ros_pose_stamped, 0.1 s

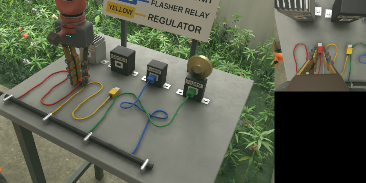R 592 112 26, 0 -1 -100, 24 -97 1, 19. Camera 163 -429 509, 63 47 -62, 62 -78 4
pose: {position: {x: 0.5921, y: 0.1118, z: 0.0259}, orientation: {x: 0.993, y: 0.121, z: 0.000, w: 0.003}}
gripper: {position: 0.0185}

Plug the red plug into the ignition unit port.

pose: {position: {x: 0.5952, y: 0.1093, z: 0.0374}, orientation: {x: 0.993, y: 0.121, z: 0.001, w: 0.002}}
gripper: {position: 0.0000}
